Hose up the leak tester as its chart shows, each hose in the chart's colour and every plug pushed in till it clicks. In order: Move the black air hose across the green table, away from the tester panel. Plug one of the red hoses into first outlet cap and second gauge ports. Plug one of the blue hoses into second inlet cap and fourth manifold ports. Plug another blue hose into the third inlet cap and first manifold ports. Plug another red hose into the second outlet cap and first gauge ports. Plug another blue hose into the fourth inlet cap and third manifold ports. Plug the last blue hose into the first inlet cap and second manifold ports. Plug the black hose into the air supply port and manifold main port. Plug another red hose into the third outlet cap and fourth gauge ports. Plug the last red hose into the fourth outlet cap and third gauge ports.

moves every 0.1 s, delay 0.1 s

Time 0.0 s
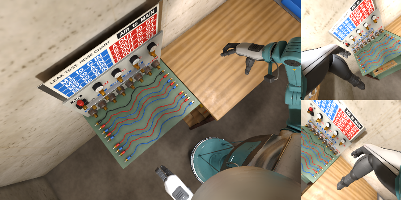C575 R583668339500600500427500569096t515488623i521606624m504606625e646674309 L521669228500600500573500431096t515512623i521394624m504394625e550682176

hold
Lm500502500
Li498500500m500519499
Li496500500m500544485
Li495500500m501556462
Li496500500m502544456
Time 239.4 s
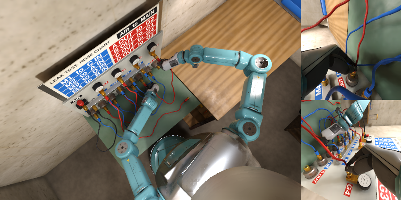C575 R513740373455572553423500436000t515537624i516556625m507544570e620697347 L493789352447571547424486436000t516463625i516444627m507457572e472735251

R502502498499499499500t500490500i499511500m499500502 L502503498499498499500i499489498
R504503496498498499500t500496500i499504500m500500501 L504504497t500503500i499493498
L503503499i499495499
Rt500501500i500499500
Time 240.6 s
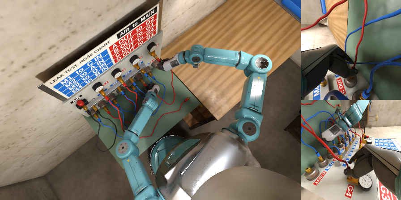C575 R514741372455573551424500435011t515528624i515566625m507543574e621697347 L494790351447572546425486435012t515471625i515433625m507456574e472736251

R499500501i500496500 Lt500495500
R499500501t500503500i500496500 L500500502t500495500i501505500
R499500501t500503500i500496500 Lt500495500i501505500
Rt500503500i501496500 Lt500495500i501505500
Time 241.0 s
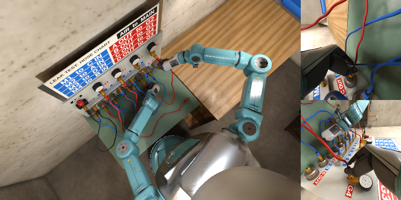C575 R513741372455573551424500435005t515532624i515561625m507543574e620697347 L494790351447572545425486435003t515465625i516439625m507456574e473736251

Rt500503500i501495500 Lt500500499i500504500
Rt500503500i501495500 Li500504500
R499500501t500503500i500495500 L499500501i500505500
R498499503t500504500i499500500 L498499502t500501500i501505500
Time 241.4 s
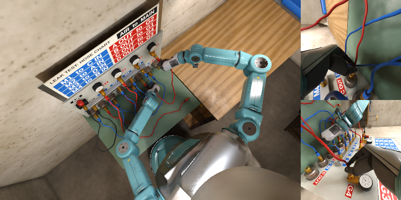C575 R513741372455573551424499435000t515535624i516556626m507543574e620697347 L494790351447572546425486435000t515465624i516444626m507456574e473736251

R496498506t500508498i501491497m500500499 L495499505i501506499
R493498510t502520493i504478491m500500497 L492499507t500494498i501508497
R492498513t503526488i506471486 L490500508t500492498i501508497m500500499
R490498517t501521491i504477490m500500497 L486501510m500500498
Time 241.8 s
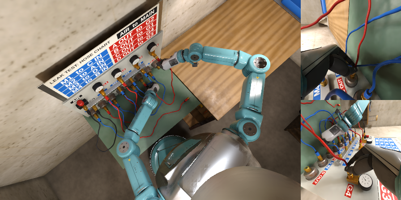C575 R513740373455574551425500434000t517537624i517555626m507543572e619697348 L494789353448572546425486435000t516466624i516447626m507456574e473735252

R488499520t501522491i504477490m500500497 L484502512
R488500521t501523491i504476489m500500497 L482502513m500500498
R490500521t501523490i504475488m500500497 L481503512500499501500
R490501521t501525490i504474488m500500497
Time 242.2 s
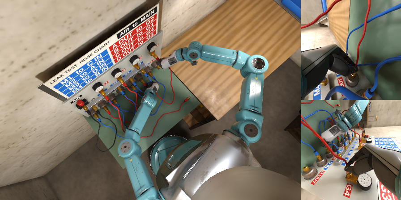C575 R511739374455575549425499434000t518537624i517555626m507543568e615698349 L492789354448572546424487436000t518465624i517446626m507456571e474733254

Rt500521492i503478490
Rt499518494i502481492m500501499
Rt499516494i502482492
Rt498512496i500486495
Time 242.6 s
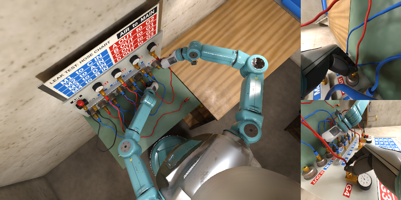C575 R511739374455575549425499434000t519537624i519555626m507544566e615698349 L492789354449573546424487436000t518465624i517446626m507456571e474733254

R494504513t496508497i497490496m500500502e500496500 L489505505
R499506504t495506498i496491497e508496498 L495505501
R500504501 L498505499
R501503499501501500500m500500502 L499504498
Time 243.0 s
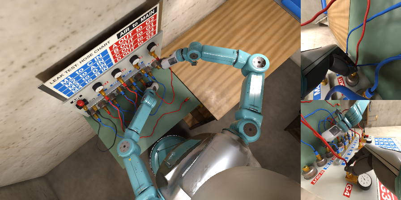C575 R511740374455573551425499434000t517537624i517556626m507544568e617696348 L493789354448572546425486436000t517465624i516446626m507456571e474734253

Rt499505499i500494498m500500502 Lt499495499i501504499
R499503502t499499500i499502499m500500504 Lt500501500i500497500m500500502
Rt499494500i499508499m500500505 L497503501t499505500i499490500m500500503
R499502502t499493500i499509499 L498503501t500507500i499489499
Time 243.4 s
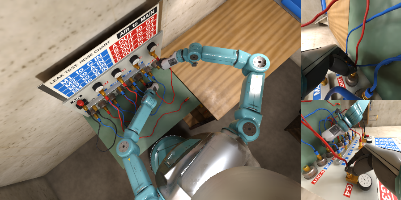C575 R512740374455573552424500435001t515535624i516558626m507544572e618696348 L493789354447572545425486435001t516466624i516444626m507456573e473735253

R500499500t500492500i499509500 L500500499t499507500i498489499m500500502
R503495496t500496500i499505500 L504496496t500504500i499492499
R507489493500501500500i500501500 L509490491500499500500t500501500i499494500
R510485491500503500500t500501500 L514484487500498500500
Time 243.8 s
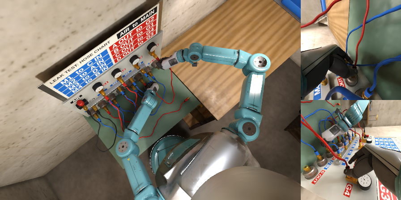C575 R513739373456573552424500435012t515528624i515566625m507544574e619696348 L494788352447572545425486435012t515472624i515434624m507456575e473735252

R514482490500506500500 L518480480501496500500t500499500i500501501m499501500
R518481490500509501500 L522477473501494500500i500503501e493504491
R522484492500512501500 L526475466502491500500i500504500e496506492
R525490493500513500500t500501500i500499500 L529474462502489500500i500505500
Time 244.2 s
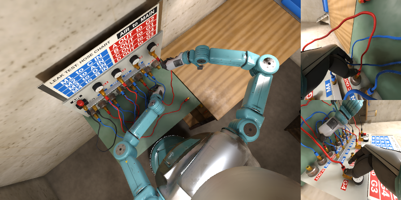C575 R520731369461573556418499443010t515529624i515565625m507544574e626693345 L502779343444571542430487430012t515471624i515432626m506457575e470736249

R528502494500512500500t500506499i500495499 L526477460502489500500
R531513494500509501500t500501500i499500500 L521480461502490500500t500499500m500499500
R534526492500505500500t501507498i501494498m500500499 L511488459501491500500
R535534490500503500500t500498501i500501501m499500500 L500496458500493500500
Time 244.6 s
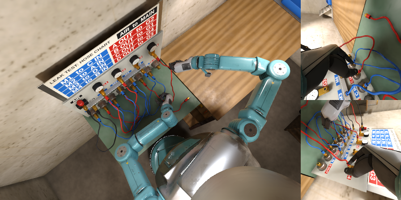C575 R532734367469572562410499456006t515532624i515563625m507544574e637694340 L512770326439570536441490420010t515471624i515436626m506457575e471741246

R532539489500504500500 L487505458
R527541488500506500500 L476511458
R520540486500509500500 L471514459e469504462
R515539485500512500500 L471515461500499500500e471501460
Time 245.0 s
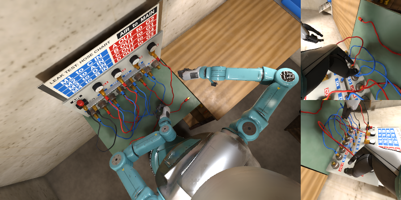C575 R546750363474572564407499463008t515530625i515563626m506544574e648698331 L506772308437570533445490417009t515470624i515436626m506456575e464745236

R512539484501515500500 L471515461
R510541483501518500500 L469515459
R508541482501519501500 L468515459
R507540481501519502500 L468516459500498500500
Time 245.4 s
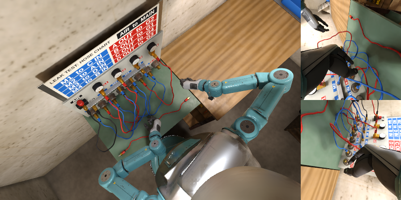C575 R552768356490572569401499486008t515530625i515563626m506544574e647701332 L493778290437570533445491417009t515470624i515436626m506456575e452745216

R507538480501519502500e468524520 L469515461500495500500e484489451
R507534478501520501500e464529518 L470514465501491500500e490490457
R505529477501520501500e462534514 L471514469502487500500e496494462
R505526475500520501500e461538508 L471513472503484500500e501497468
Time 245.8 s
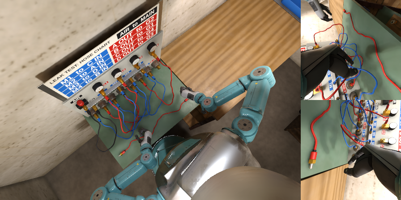C575 R556785345510571570402497518008t515530625i515563626m506544574e630715341 L479785272434570527456492411009t515470624i515436626m506456575e446741190

R503523475501519500500 L472512474503482500500
R501523477501519500500 L473512476503481500500
R499522481500518500500 L474511478503480500500
R497521486500516500500 L477509482504480500500
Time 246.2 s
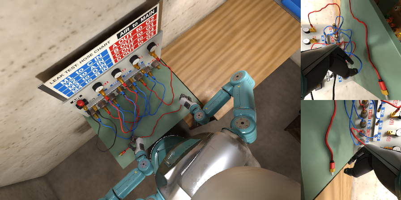C575 R557794336526571566409495541008t515530625i515563626m506544574e618728341 L469790262429569513478496402009t515470624i515436626m506456575e447740182

R496517491501513500500 L480507486504481500500
R496513494501509500500 L482506489503481500500
R498507497500505500500 L487507491503481500500e507510505
R499503499 L493511492504481500500e510515508
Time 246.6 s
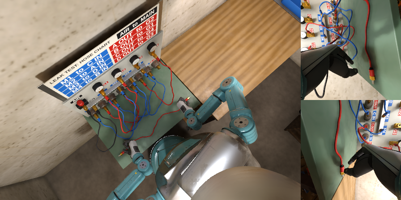C575 R556800332537570561417495556008t515530625i515563626m506544574e608739337 L460793255428569496507502400009t515470624i515436626m506456575e449742178

L499514492504482500500e513518509
L505515493503484500500e516519509
L507513495502487500500
L507510497501491500500
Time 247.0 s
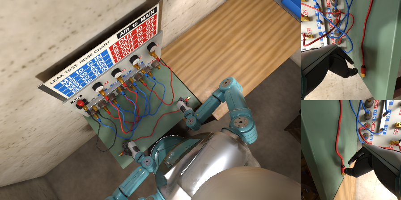C575 R556801332537571560418495556008t515530625i515563626m506544574e608740336 L460799251431570482532507405009t515470624i515436626m506456575e454749182

L505506498500495500500
hold
hold
L500500500
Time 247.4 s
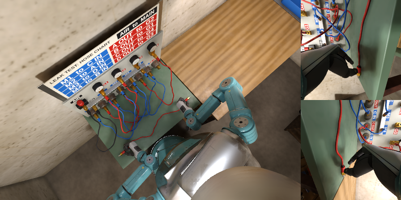C575 R556801332537571560417495556008t515530625i515563626m506544574e608740336 L462801250432570478538507408009t515470624i515436626m506456575e458753184

hold
R500501501 L499502500
R500504501500499500500 L498505500
R500508500500498500500 L499508500500501500500
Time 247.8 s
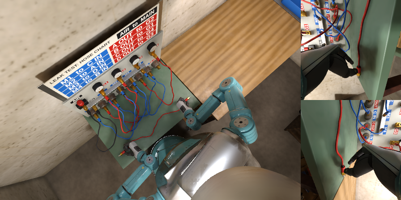C575 R556801332537571560417495556008t515530625i515563626m506544574e608740336 L462801250432570478538507408009t515470624i515436626m506456575e458753184

R500512500e497502499 L499512500
R500512500t500507500i500494500 L500512500t500496500i501506500
R500509500 L500509501
Rt500507500i500493500 L500505500t500496500i501506500
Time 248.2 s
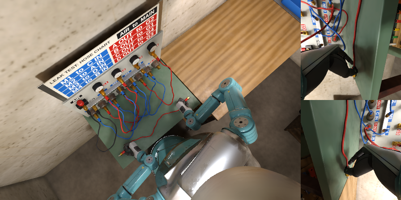C575 R556806332536571561416495555005t515533625i515561626m506544574e607741336 L462806251432570478537507407007t514469624i516439626m506456575e459753183

R500502500t502503499 Lt502495500i501506500
Rt503511497i502489497m500500499 Li501507500
Rm501500497 Lt502495500i501508499
Lt502500500i501509498
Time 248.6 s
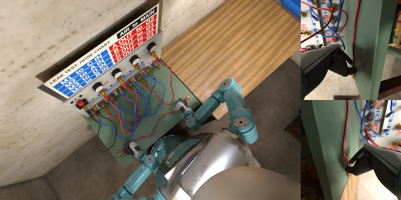C575 R556806332536571561416495555000t514538624i516557626m506544574e607741335 L462806251432570479537508407001t513466624i516443627m506456575e459754183

Rt502509498i502490497m500500497 Lt502499500i501506499
Rt502510497i502489496m500500497 Lt503492497i502512496m500500498
L500502499t503490497i502512496m501500497
R501500499t502512496i502487495m500500498 L500500499t503489497i502512496
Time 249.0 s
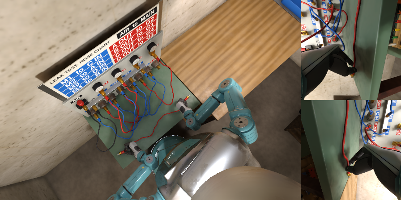C575 R556806332536571561417494555000t514539624i516557626m506544570e607741335 L462806251432570479537508407000t513466624i517448626m506456574e459754183

R501495499t502513496i502486495m500500498 L500496499t503490498i502509497m500500497
R501487500t502514495i502485494m500500498 L500488499m500500497
R500479501i503484494m500500497 L499478500i501509497
R500481500t502510497i502488496m500500497 L500480500m500500498
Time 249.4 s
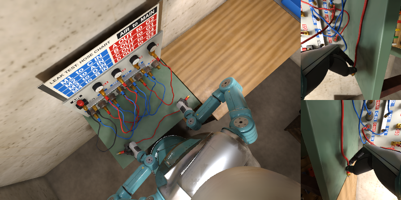C575 R556801332536571561416495555000t514539624i516556626m506544567e608739337 L462801251432570478537507407000t514466625i517448626m506456570e458753183

R500489500m500500497 L500490500m500500498
R500497500t502508498i502491497
Rt502509497i502489496
hold
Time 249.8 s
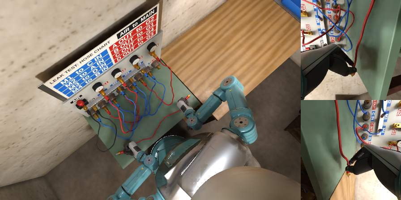C575 R556798332536571561416495555000t514539625i517556626m506544565e609738337 L462798251432570478537507407000t513465625i516448626m506456568e458752183

Rt501511497i501488496m500501499
Rt501507498i500491497
R500500500t501508497i501490497m500500501 L499499500
R500497501500498500500t502510497i502489496m500499501 L497496503500502500500
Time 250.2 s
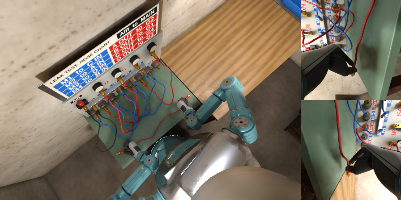C575 R556798332536571561416495555000t514539625i516557626m506545564e608738337 L462798251432570478537507407000t513465625i516448626m506456568e458752183

R501494501500495501500i502487496 L494493507500504500500
R502492502500492502500t502512497m500500499 L494491510500508500500
R502491503500489502500e514483507 L496489512499512500500e486486499
R502490504501485502500t502509497i502491497 L502490511499516500500e486485498
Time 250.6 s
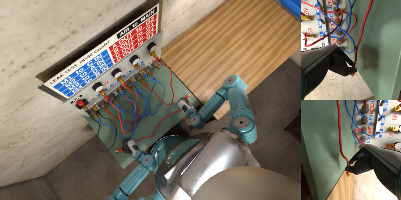C575 R556796333529571564412494547000t514539625i516556626m506544564e611736338 L459795254430570484529507404000t513465625i516448626m506456568e455750183

R501491504501483503500 L507492510499518500500
R501494504500482503500i502490497m500500502 L514495508499519499500
R500497504500482503500 L518497505498520499500
R500498505500482503500 L520498504499520500500
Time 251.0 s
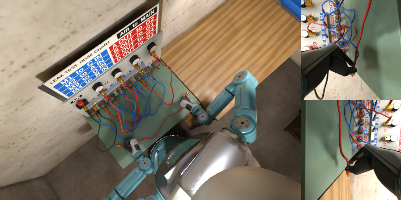C575 R556792335507572570403489521000t514538625i517556626m506544565e624724340 L464792259429570504499504400000t513465625i516448626m506456568e450743180

R499499505500481504500m500500502e530480493 L520498504499519500500
R499499505500481504500e529481491 L520498505499519500500
R500500505500481503500 L521497507498520499500
R499499505500482503500 L523497509498520499500
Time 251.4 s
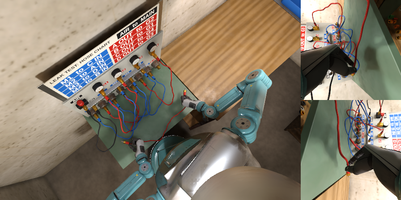C575 R555792337487571569401485497000t514538625i517555626m506544567e633718338 L472791262432570521474503404000t513465625i516448626m506456568e448741178

R499499505500482503500 L525497512499520500500
R498499506500481503500 L528497515499520499500e495498515
R498500507500481503500 L529496518499519499500e494499521
R495501510500481504500 L529495520498519500500
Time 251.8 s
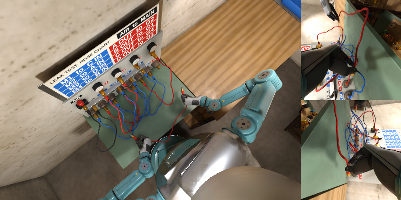C575 R553791339465570563407481470000t514538625i517555626m506544567e641711336 L484790268441571538447501415000t513465625i516448626m506456568e446739181

R492502514500482504500 L528493522498518500500m500500499
R487504519500482503500 L525488525499515499500
R483503523500483502500 L522482529499511499500
R479501527500484502500 L518475534499506500500
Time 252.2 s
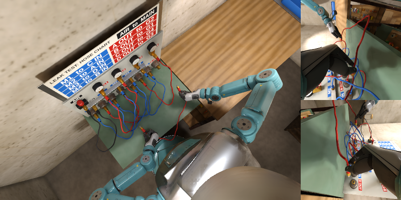C575 R548792345447567551419476446000t515538625i517555626m506544567e641710336 L495786279452572549428500430000t513465625i516448626m506456567e444739193

R477498530500486502500e467495521 L515469538500503500500e501491548
R475495531499489501500 L513466540
R475494531499493501500 L512464541
R477496528500496501500 L512464540
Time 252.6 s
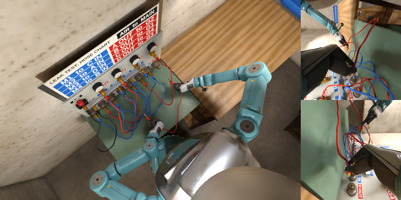C575 R537791358437566540431475432000t515538625i517555626m506544567e628708343 L501773295454573551425500433000t513465625i516448626m506456567e445736213

R479498525 L512464540
R482499521 L512464541
R486500517500500500500 L511464541
R490500512 L511464540t503489497i502511496e514473538
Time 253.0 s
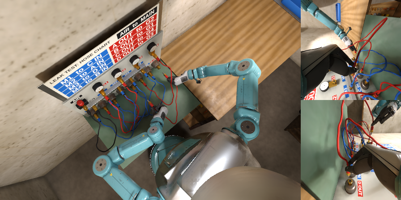C575 R529791368435566538433474431000t515538625i517555626m506544567e616708348 L506757313454573551425500433000t513465625i516448626m506456567e449729232

R494500507 L511465540t503490498i502510497
R497500504 L507469538
L501475535
L493484530
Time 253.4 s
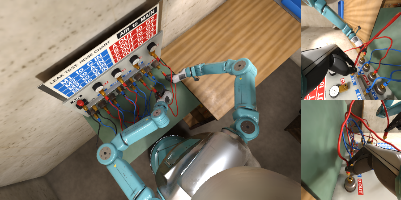C575 R526791371435566538433474430000t515538625i517555626m506544567e612709349 L509744330454573551425499433000t514465625i517448626m506456567e455718247

L486492527m500500501
L481498524
L478500522500501500500m500500502
L478502519
